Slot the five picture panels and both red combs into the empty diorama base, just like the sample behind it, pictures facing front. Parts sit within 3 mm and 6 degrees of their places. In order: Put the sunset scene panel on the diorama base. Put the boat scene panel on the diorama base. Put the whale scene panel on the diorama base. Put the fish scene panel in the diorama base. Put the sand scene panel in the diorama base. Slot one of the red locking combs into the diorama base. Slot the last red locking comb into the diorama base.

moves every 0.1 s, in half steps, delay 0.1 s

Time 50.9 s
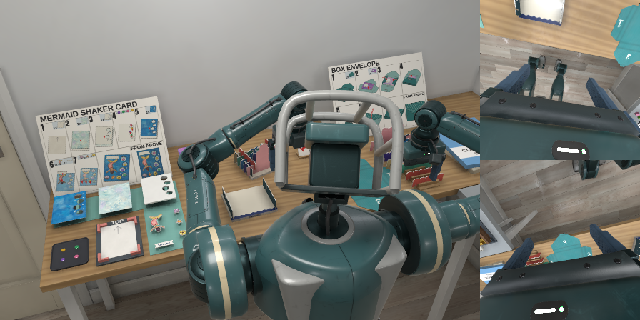C537 R609701482500600501403500476110e662661430 L526690492500600500597500524110e464664463

hold
R500494500 L500494500
R500480500e500482500 L500480500e500482500
R500466500e500464500 L500466500e500466500
R500460500e500458500 L500462500e498458501
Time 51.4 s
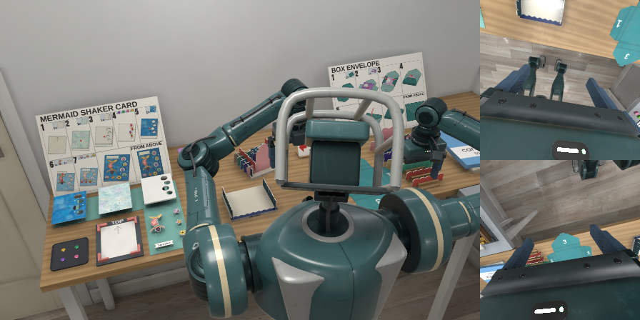C537 R609696482500600501403500476110e662657430 L527686492500600500597500524110e464660463

R500470500e500466500 L500470500e498466501
R500484500e500482500 L500482500
Re498494501
hold
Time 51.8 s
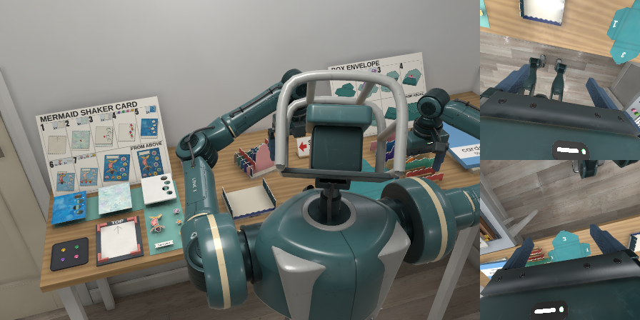C537 R609692482500600500403500476110e662653430 L526682492500600500597500524110e464656463

hold
hold
hold
B504498503
B515494508
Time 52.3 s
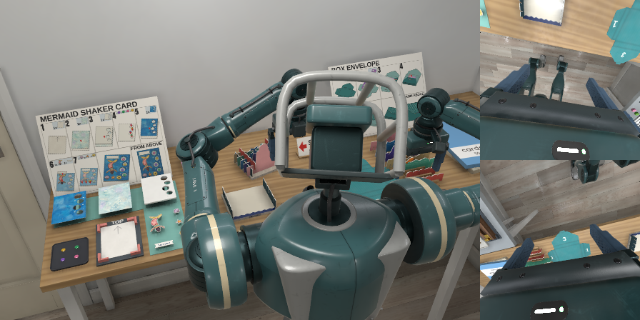C537 R609692482500600501403500476110e662653431 L526682493500600500597500524110e464656464

B528488515
B540483522
B549480527
B554478530
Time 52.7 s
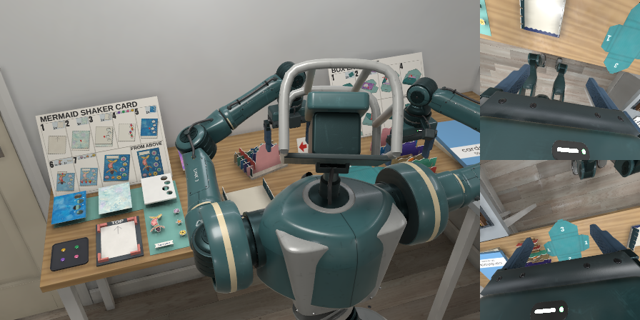C537 R606692504500600501405500470110e662653456 L523682509500600500595500530110e462656476

R498500501 B556477531
B553478530
B547481526
B538484521
